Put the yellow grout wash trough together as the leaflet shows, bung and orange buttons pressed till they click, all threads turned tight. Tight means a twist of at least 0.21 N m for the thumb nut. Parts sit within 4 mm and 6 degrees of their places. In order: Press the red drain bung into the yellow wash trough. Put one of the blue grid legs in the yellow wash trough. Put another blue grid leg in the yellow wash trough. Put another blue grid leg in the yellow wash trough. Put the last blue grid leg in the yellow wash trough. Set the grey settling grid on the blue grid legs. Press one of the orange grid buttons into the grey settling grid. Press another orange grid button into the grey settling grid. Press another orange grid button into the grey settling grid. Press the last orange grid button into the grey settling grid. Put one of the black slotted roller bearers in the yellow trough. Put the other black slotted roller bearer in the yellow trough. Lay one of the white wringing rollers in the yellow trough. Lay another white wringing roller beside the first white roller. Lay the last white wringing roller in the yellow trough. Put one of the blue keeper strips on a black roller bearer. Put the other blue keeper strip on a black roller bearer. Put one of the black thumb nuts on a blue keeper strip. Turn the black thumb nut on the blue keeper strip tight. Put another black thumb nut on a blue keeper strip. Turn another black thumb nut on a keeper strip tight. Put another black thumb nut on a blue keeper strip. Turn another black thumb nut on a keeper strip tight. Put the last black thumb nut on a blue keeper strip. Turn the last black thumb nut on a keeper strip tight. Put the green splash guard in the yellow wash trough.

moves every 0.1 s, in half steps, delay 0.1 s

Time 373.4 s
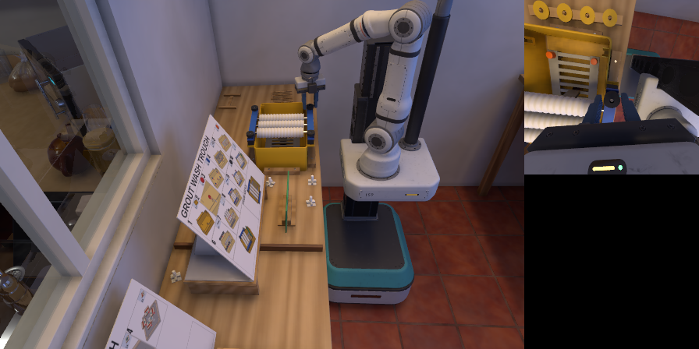C543 R540705566500600499599500516034e606606515

hold
hold
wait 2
R499500498500546500500
R499500498502590499500
R499500498502608499500
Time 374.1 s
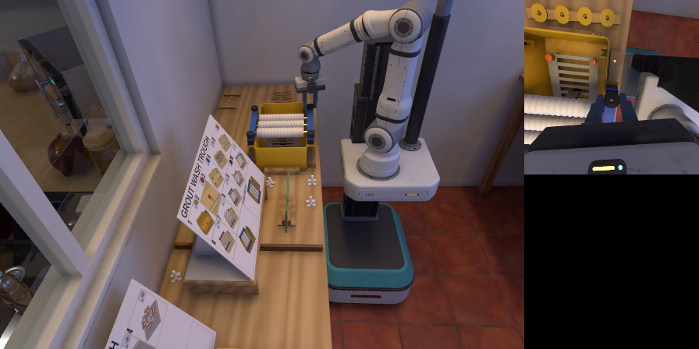C543 R540705566500600499600500503029e606606515

R500500500502610499500
R500500500502610499500
R500500500502608499500
R500500500502608499500
R500500500502608499500
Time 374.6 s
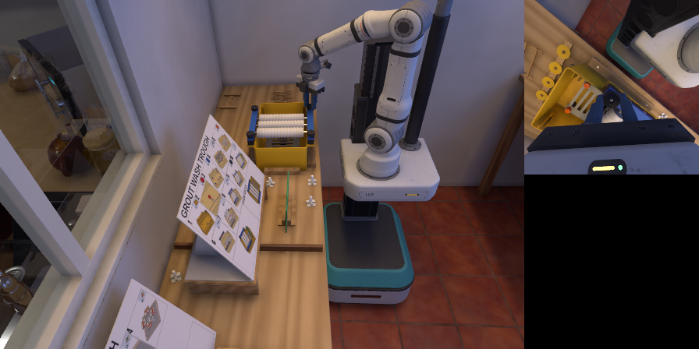C543 R540705566500600499556500417029e607606514

R500500500501608497500
R500500500501608497500
R500500500502608499500
R499500498502608499500
R499500498502608499500
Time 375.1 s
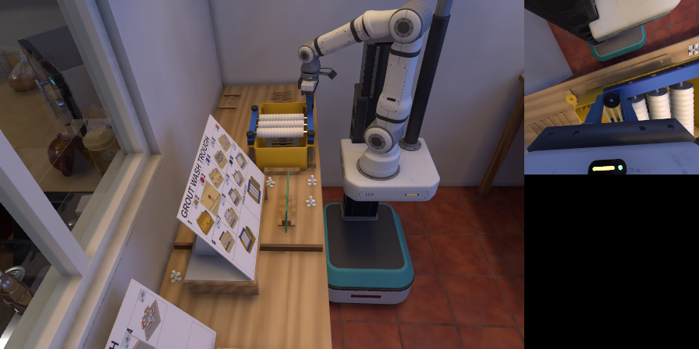C543 R540705566500600499460499408029e606606514

R500500500502608499500
R500500500501608497500
R500500500501608497500
R500500500502608496500
R500498500502608496500
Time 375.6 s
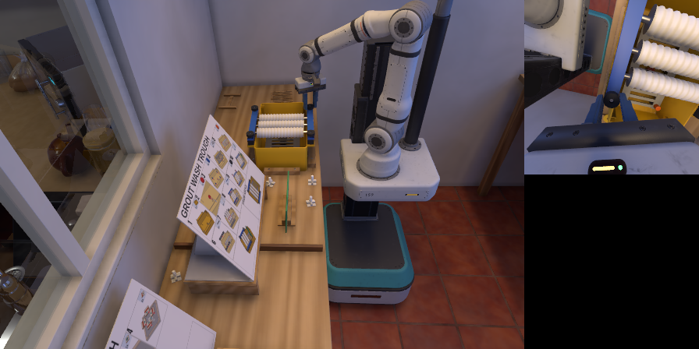C543 R540705566499600499401499484029e607606514

R499498498501608497500
R499498498501610497500
R499498498501610497500
R499498498499602498500
R500498500500566500500
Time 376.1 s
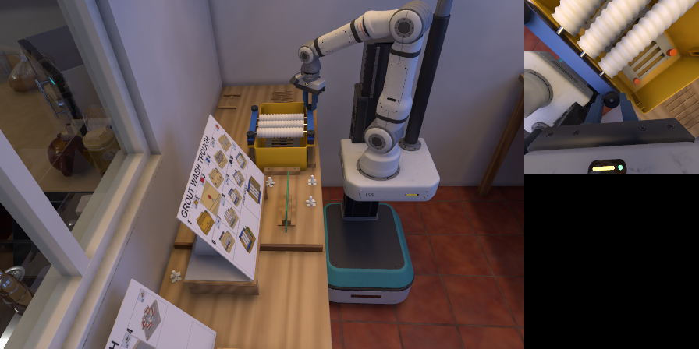C543 R540705566500600500433500574029e607606514

R501500502500526500500
hold
hold
R500500500500526500500
R500500500500548500500
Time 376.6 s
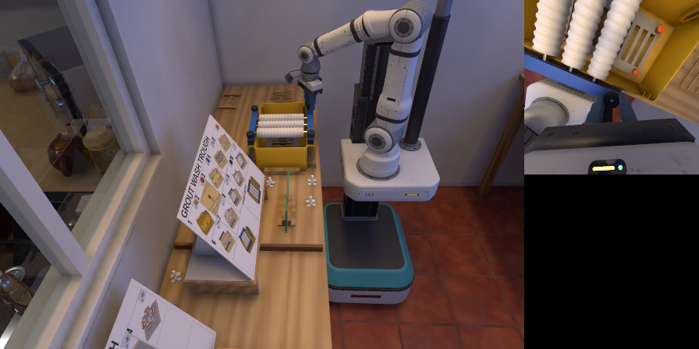C543 R540705566500600500457500590027e606606515

R500500500500538500500
hold
hold
R500500500500506500510
R500500500500504500508
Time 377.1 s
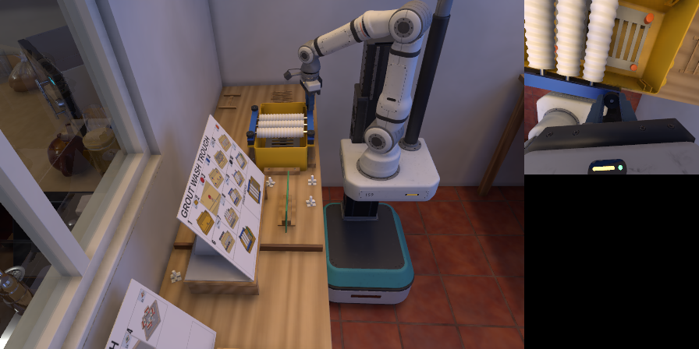C543 R540705566500600500476500597027e607606514

hold
hold
hold
hold
R500474496
R498450485500496500500
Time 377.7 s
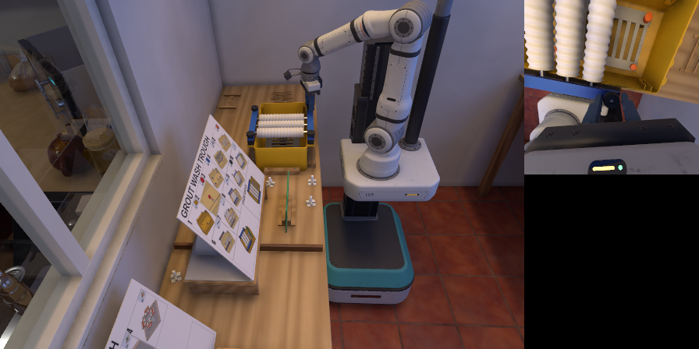C543 R540705566500600499478501598035e607606514

R489448453500486500500
R479464420500474500500
R472478396500466500500
R470488381500460500495
R468496373499458498500
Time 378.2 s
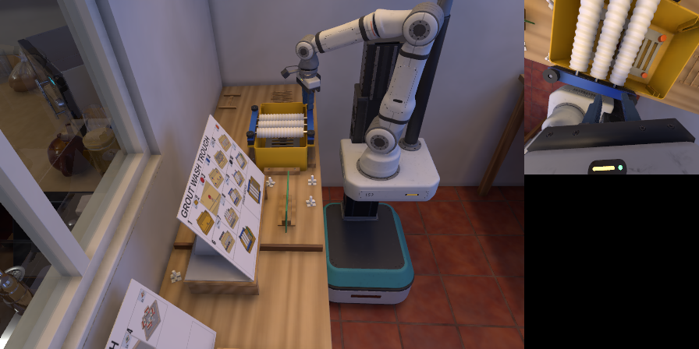C543 R536695550500600500462500593035e615607511

R468502373497458499500
R466506374498458501500
R466508374498460501500
R465510372498460501500
R465510372497458499500
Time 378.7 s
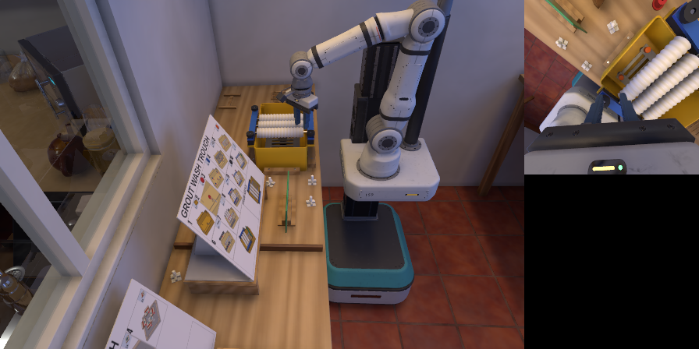C543 R527695516500600501430499572030e616606517

R468512373497458499500
R467512371496458500500
R465512372497458502500
R465514372498460501500
R467516376497460499500
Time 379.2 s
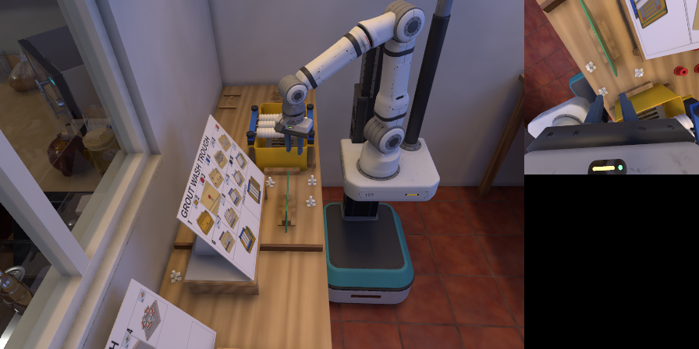C543 R519697482500600500408500540030e599606516

R468518382497462499500
R475520401498468501500
R480522426498476501500
R488528460498486501500
R495532487
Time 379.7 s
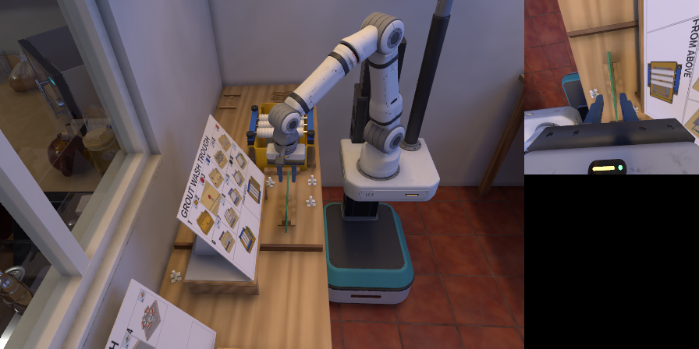C543 R512702455500600500401500510030e583609504

R501522497
hold
hold
hold
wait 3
R500526496
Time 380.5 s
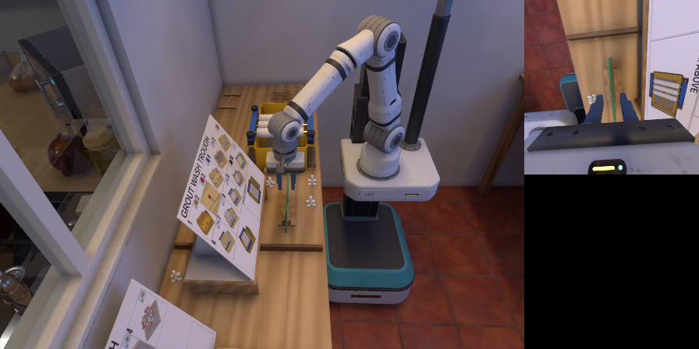C543 R511707453500600500400500508030e581609502

R499550491
R499554491
R500544496
R502536499
R500532500
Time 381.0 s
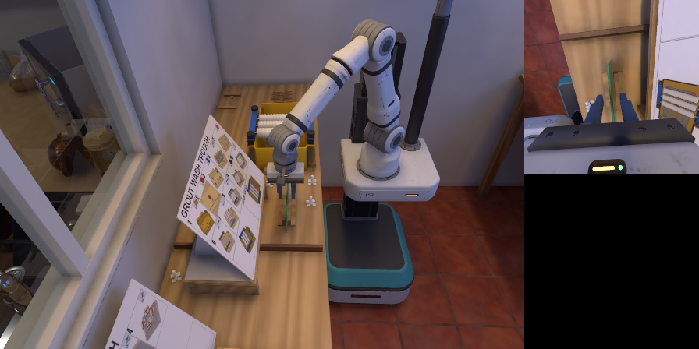C543 R511718451500600500400500508030e576611498

R500518500
hold
hold
R500500500499500498470
hold
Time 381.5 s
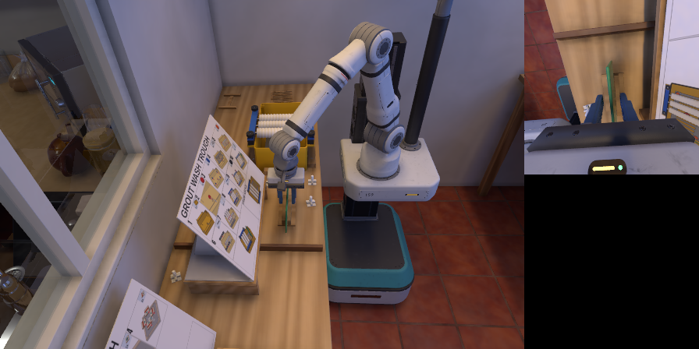C543 R511721451500600500400500508026e575612497

hold
hold
hold
hold
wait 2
R501464502
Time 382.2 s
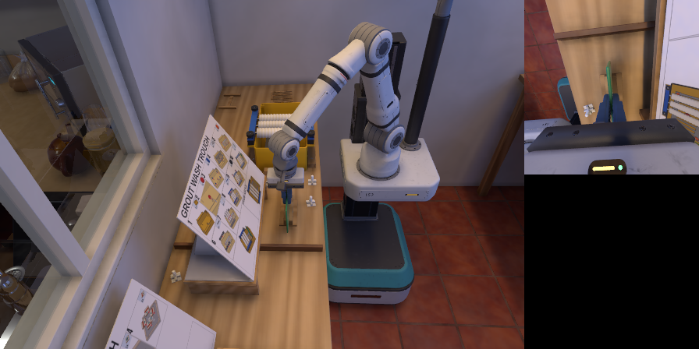C543 R511721451500600499400501508004e575612497

R501424502
R501394509501502502500
R499384519502506499500
R498384540500514500500
R497396567500522500500
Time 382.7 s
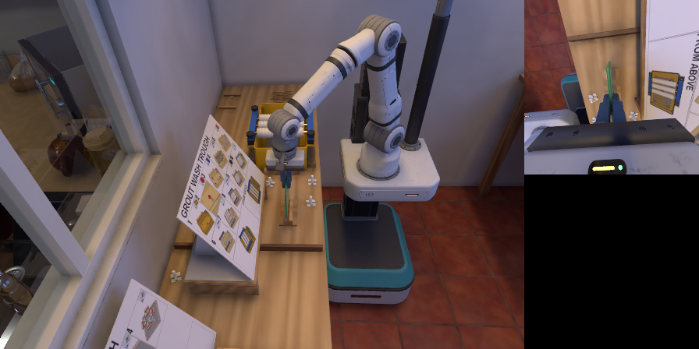C543 R511701453500600500401500510004e583609503

R497414590500530500500
R495430603502534499500
R497444613502538499500
R496456620502540499500
R495466623503540501500
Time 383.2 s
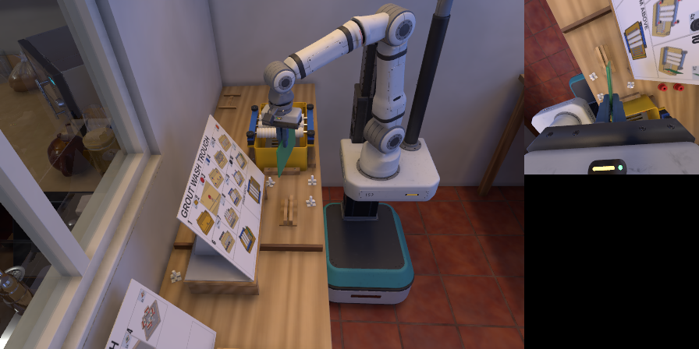C543 R510678480500600499409501541004e597606515

R495474626503540501500
R495480626502542499500
R496484628502542499500
R494490629503542501500
R494492629503542501500
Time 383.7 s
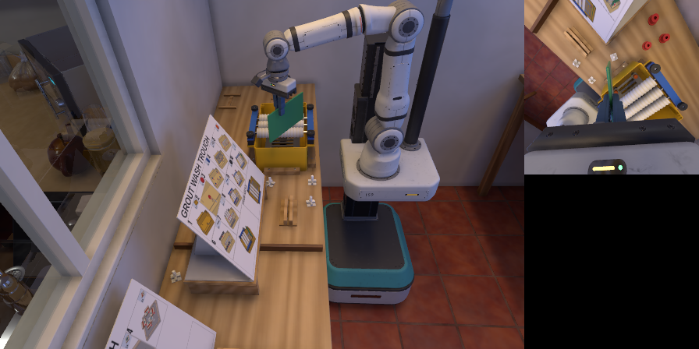C543 R509672510500600498427501569004e602606517

R494496629502542499500
R494498629502542499500
R494500629502544499500
R492504630502544499500
R492510630503542498500
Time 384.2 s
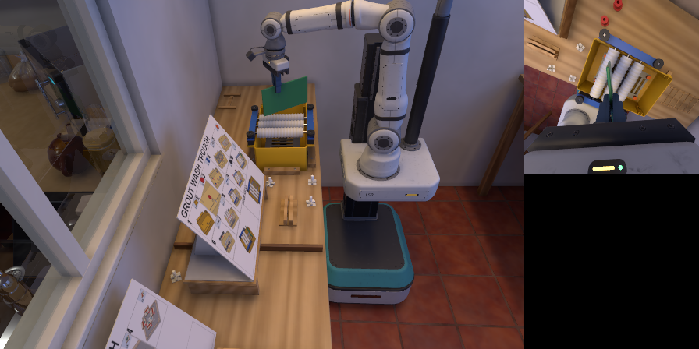C543 R507670548500600498463501593004e595606520

R494516629504542500500
R495526626503542501500
R494538621502538499500
R494558601502532499500
R496572572503524501500
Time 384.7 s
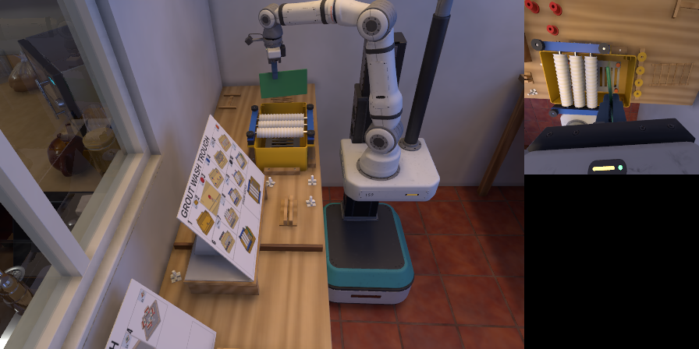C543 R506677581500600499499501600004e582609531

R499566538
R498552513500504500500
R498528501
R500510500
hold
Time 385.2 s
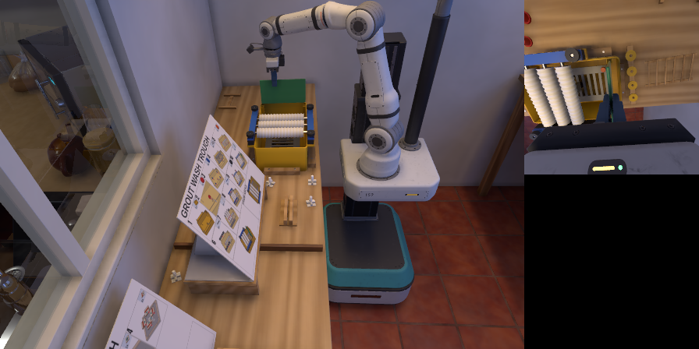C543 R505690588500600500508500600004e579610535

hold
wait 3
R499510498501498502500
R497518499
R499520498503498501500
R500518500
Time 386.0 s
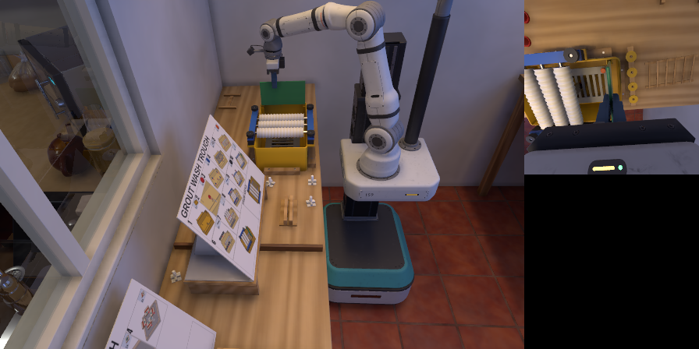C543 R505692588499600500507500600004e579610535

R500514500
R500514500
hold
hold
hold
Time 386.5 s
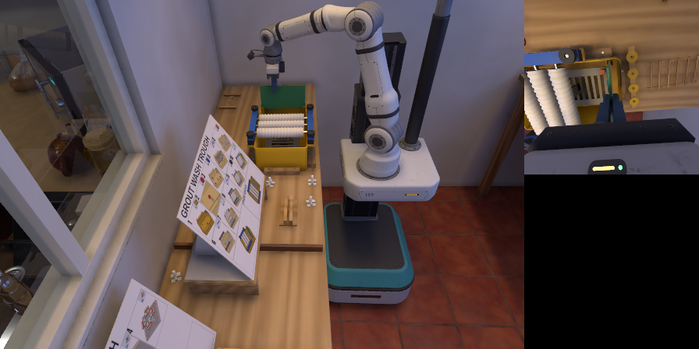C543 R505696588499600501507499600004e578610535

hold
R501520502
R500542500
R498548501
R498538501
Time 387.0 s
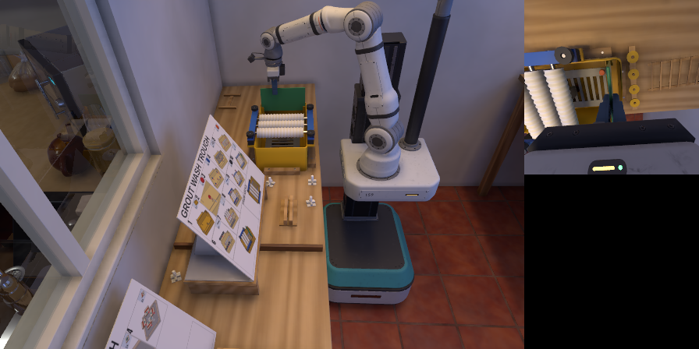C543 R505700588499600501507499600004e577611536

R501520502
hold
R500500500
hold
R500500500500500500519
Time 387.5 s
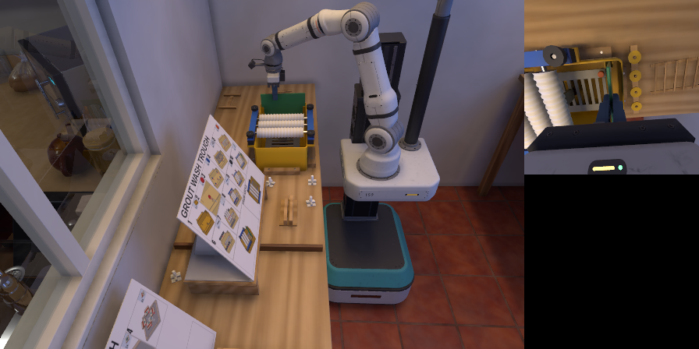C543 R505705588499600501507499600004e576611537

hold
hold
hold
hold
hold
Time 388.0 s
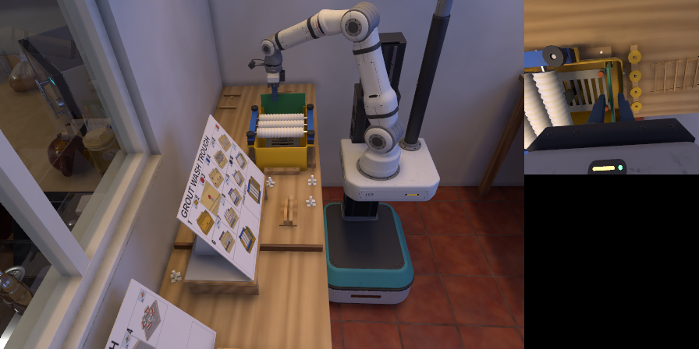C543 R505705588499600501507499600023e576611537

hold
hold
R500468500500500500527
R500434500
R502416499
R500420500
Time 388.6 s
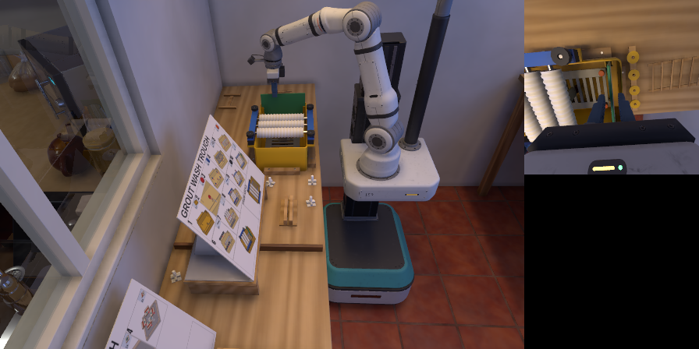C543 R505699588499600501507499600023e578611536

R500434500
R500452500
R500474500
hold
hold
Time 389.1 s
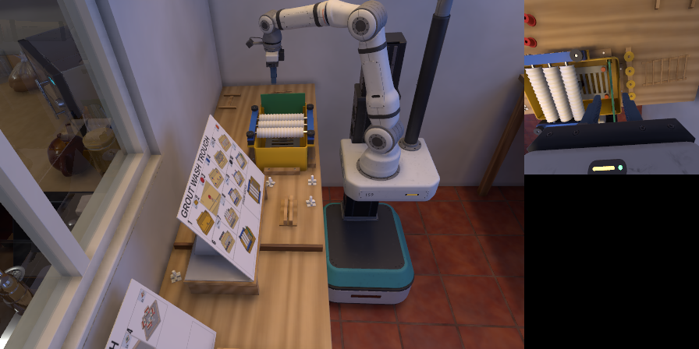C543 R505683588499600501507499600043e580610534

hold
R499500498
hold
hold
hold
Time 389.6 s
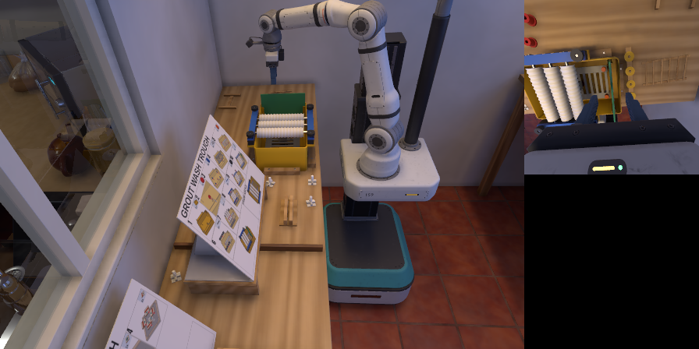C543 R505683588499600501507499600050e580610534

hold
hold
hold
hold
hold
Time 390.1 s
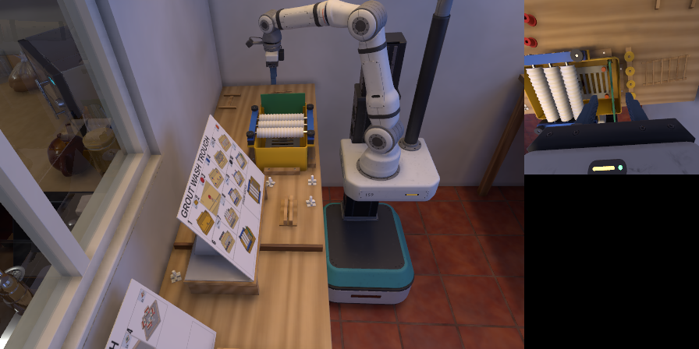C543 R505683588499600501507499600050e580610534

done
